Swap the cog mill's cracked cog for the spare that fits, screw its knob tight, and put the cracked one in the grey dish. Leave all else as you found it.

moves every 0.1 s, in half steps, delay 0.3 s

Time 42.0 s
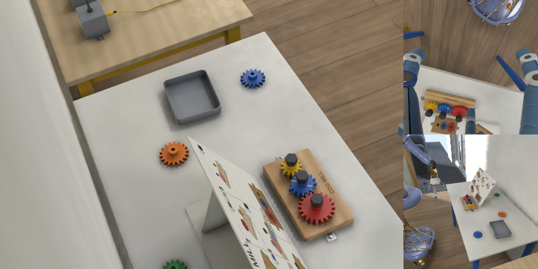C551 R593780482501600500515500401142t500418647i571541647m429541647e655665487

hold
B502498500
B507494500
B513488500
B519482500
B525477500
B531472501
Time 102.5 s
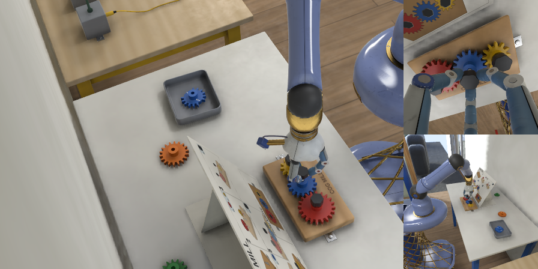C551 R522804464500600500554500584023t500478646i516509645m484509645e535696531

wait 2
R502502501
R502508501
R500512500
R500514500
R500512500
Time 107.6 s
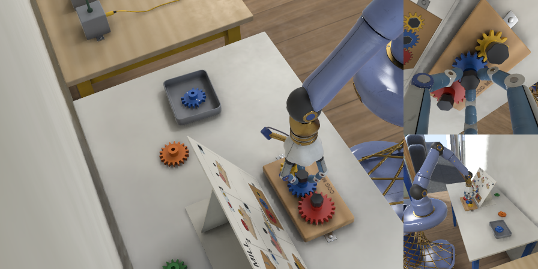C551 R522808464500600500586500551027t500477646i518510645m482510646e577688483

R498496499500478500500i503502500m497502500
R498492499500454500500t500499500m497502500
R498492499502426501500i503501501
R500494500502406501500i502501501
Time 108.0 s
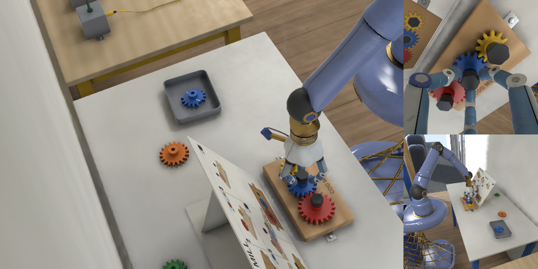C551 R522808464500600500584500554032t500475646i520512646m480511646e577688483

R499496502500398500500t500499501
R499496502500396500500
R500496500500394500500m500501500
R500498500500394500500
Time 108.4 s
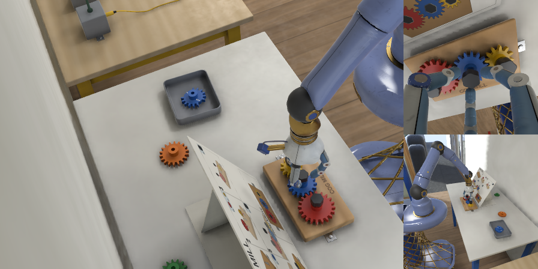C551 R522806464500600500539500592036t500474646i523513646m477513646e574686487

R499500502500396500500
R500500500500396500500
R502500501500396500500
R502500501500396500500
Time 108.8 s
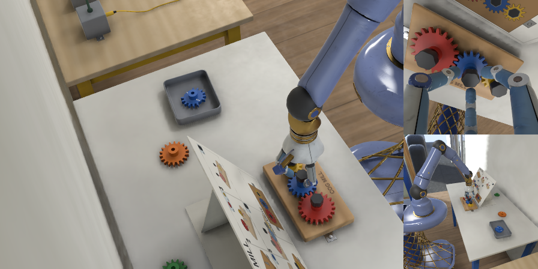C551 R522806464500600500461500592037t500473647i523513646m477513646e569683493

R500498500502396501500
R500498500502394501500
R500500500501396498500
R499500502501396498500
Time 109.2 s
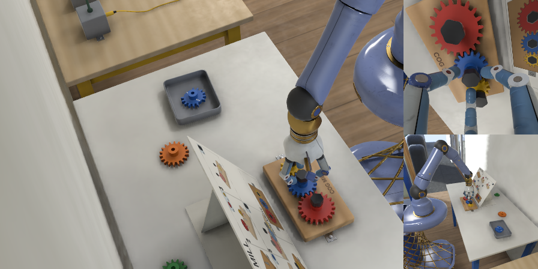C551 R522806464500600500407500536037t500473647i523513646m477514646e564682498

R499500502500396500500
R500500500500396500500
R500500500500396500500
R500500500502394501500
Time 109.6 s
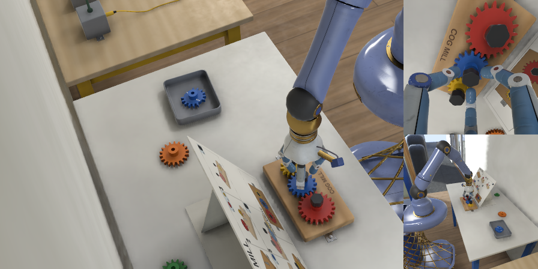C551 R522806464500600500409500458037t500473647i523513646m477514646e560682503

R500500500502396501500
R500500500500396500500
R500500500500396500500
R502500501500396500500
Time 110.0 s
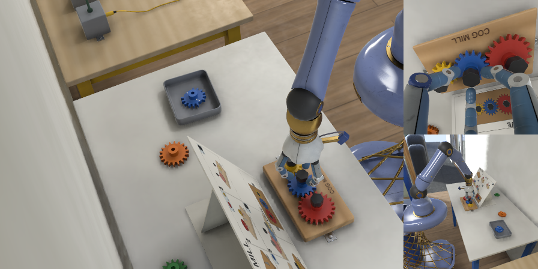C551 R522806464500600500467500406037t500473647i523513646m477514646e555683508

R500500500502396501500
R500500500502396501500
R501500498500396500500
R500498500500396500500
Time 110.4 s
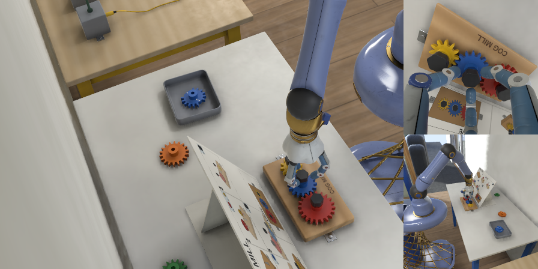C551 R522806464500600500544500410037t500473647i523513646m477514646e550685514

R500500500502396501500
R500500500502396501500
R500502500500396500500
R500502500500394500500
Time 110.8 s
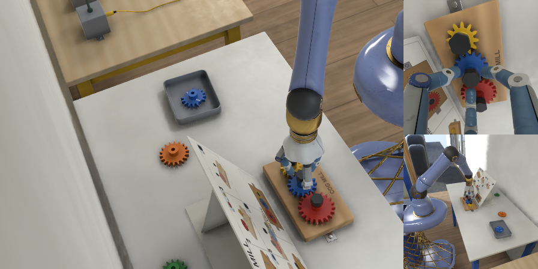C551 R522806464500600500595500469037t500473647i523513646m477514646e545688520

R500504500502396501500
R500504500500400500500t500504499i498499500m501499500
R500504500500424500500t500506499i496498500m506496500
R500504500500452500500t500505500m508495500
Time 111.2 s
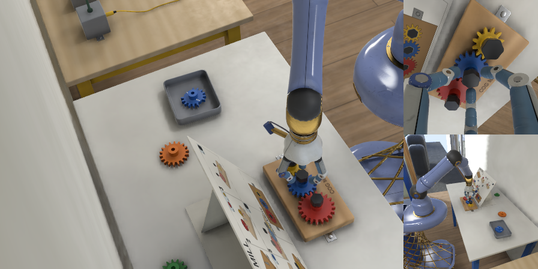C551 R522806464500600500588500547037t500473647i523513646m477514646e539692525

R501502498500478500500t500504500i496498500m504498500
Rt500504500i496498500m499500500
Rt500501500i499499500m501499500
Rt500505497i493495496m509495496
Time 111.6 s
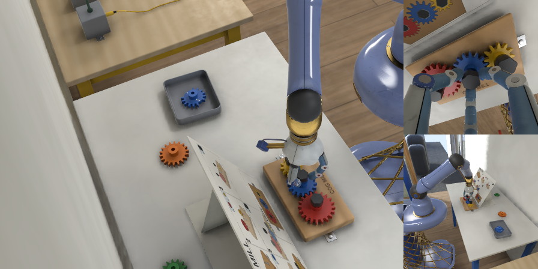C551 R522807464500600500555500584028t500478646i520512646m482511647e535696528

R501500503500502500500t500509495i487492493m516491492
R499500502500518500500t500510495i486492493
R500500500500538500500i487493494
R500500500499566502500t500512495i486493493m516491492e511488490
R500500500498592499500t500510496i487494494m514492493
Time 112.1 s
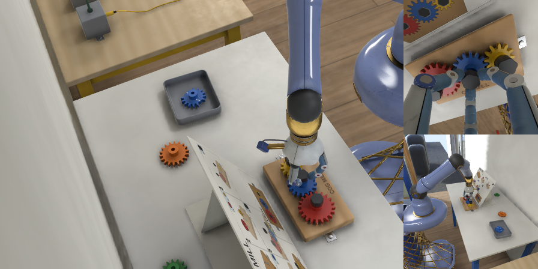C551 R522807464500600500556500583024t500480646i518510646m483509646e535696528

R499500502498604499500i486493493m515491493
R499500502500604500500t500512495i484492492m516490491
R500498500500604500500t500514494i482491491m518489490
R500500500500606500500t500514493i482491490m519489489
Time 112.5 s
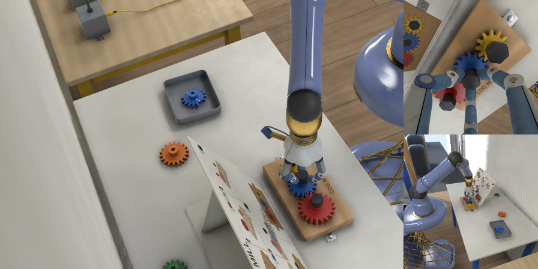C551 R522808464500600500592500540023t500481646i518510646m483510646e537694526

R502500501498606499500
R502500501498604499500
R500500500500604500500
R500498500501604498500
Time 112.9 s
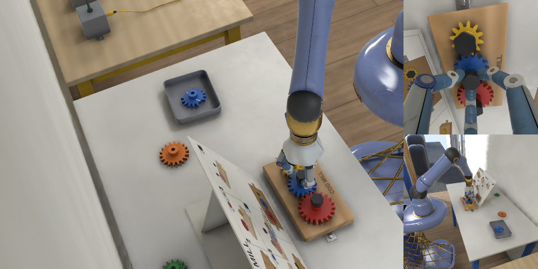C551 R522808464500600500593500462023t500481646i517510646m483510646e543689520

R500500500498604499500
R500500500498604499500
R502498501500604500500
R500500500500604500500
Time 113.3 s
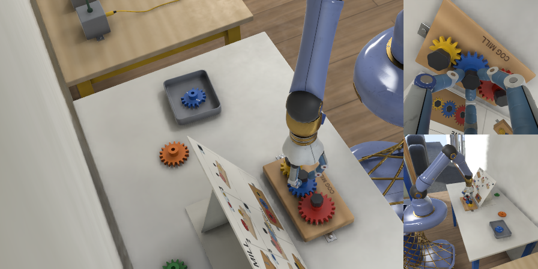C551 R522808464500600500538500407023t500481645i517510646m483510646e548686515

R500500500500604500500
R500498500498604499500
R500500500498606499500
R500500500500604500500
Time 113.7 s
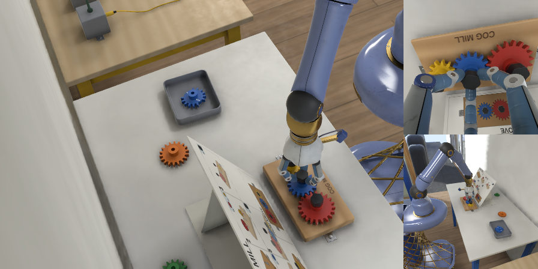C551 R522808464500600500460500408023t500481645i517510646m483510646e553684509

R500500500500604500500
R500500500500604500500
R500500500500604500500
R500500500500604500500
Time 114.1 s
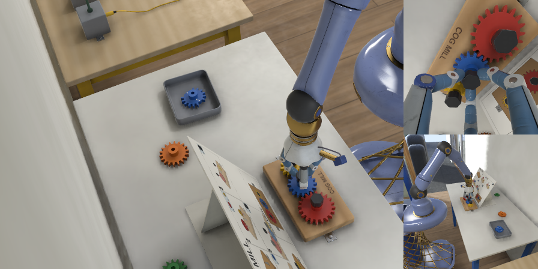C551 R522808464500600500407500465023t500481645i517510646m483510646e558683504

R500500500499604502500
R500500500499604502500t500514494i481491490m519488489
R500500500498604499500
R497500501498604499500
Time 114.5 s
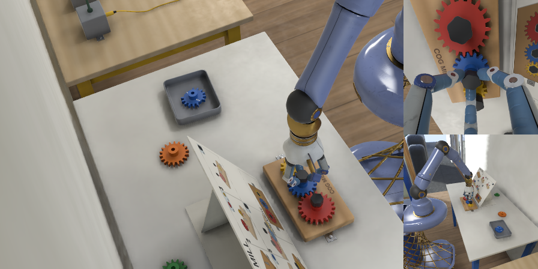C551 R522808464500600500409500542023t500481645i517510646m483510646e563683498

R499500502500604500500
R500500500500604500500
R500500500500604500500
R500500500500604500500
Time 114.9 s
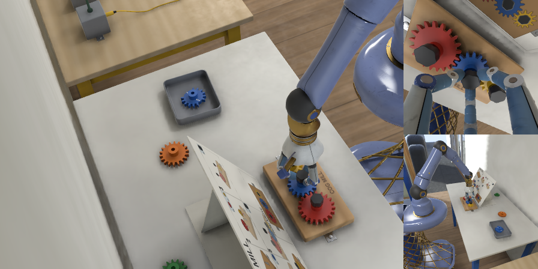C551 R522808464500600500467501594023t500481646i517510646m483509646e568684493

R500500500500604500500
R500500500500600500500t500511495i486493493m515491492
R500500500500582500500t500504499i495498498m505497498
R500500500502560501500t500499500i501500500m499500500
